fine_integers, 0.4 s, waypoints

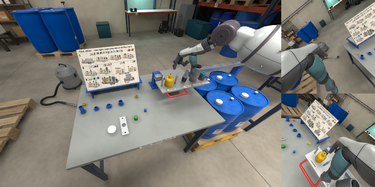R 695 -402 306, 0 0 -100, 90 44 0, 60, tips 22 4 153, 22 115 155, 9 54 93. L 635 544 434, 1 0 -100, -100 -1 -1, 119, tips 21 14 152, 30 -130 154, 6 -130 154. Base. Head -14 44. Camera 219 -20 647, 70 -18 -69, -24 -97 0
69505,-40172,30636,16544,26676,-21,6018,2155,394,15332,2182,11459,15479,852,5445,9281,63530,54418,43437,-22265,22119,-98,11900,2142,1352,15194,2993,-12960,15360,579,-13011,15448,0,0,0,-2458,7664

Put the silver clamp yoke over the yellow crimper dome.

65489,-27510,24364,11596,29175,39,6065,2167,291,15320,2194,11357,15406,853,5430,9294,63547,54409,43350,-22267,22126,-96,11900,2136,1350,15194,2993,-12959,15360,575,-13010,15448,-4,1,-1,-2462,7665
